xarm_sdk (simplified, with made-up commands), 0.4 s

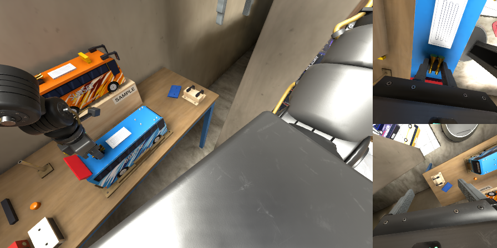R 425 -470 474, 0 0 -100, 0 100 0, 110. L 448 93 177, -1 0 -100, -97 -24 0, 31. Base. Camera 107 -44 629, 45 -34 -83, -61 -79 0
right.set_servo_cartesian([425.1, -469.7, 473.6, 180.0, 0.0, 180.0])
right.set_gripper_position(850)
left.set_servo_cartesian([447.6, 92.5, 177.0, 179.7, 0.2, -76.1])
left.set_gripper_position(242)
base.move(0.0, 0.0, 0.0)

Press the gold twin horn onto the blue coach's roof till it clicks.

right.set_servo_cartesian([425.1, -469.5, 473.7, 180.0, 0.0, 180.0])
left.set_servo_cartesian([449.2, 90.0, 169.1, 179.7, 0.3, -76.1])
left.set_gripper_position(0)
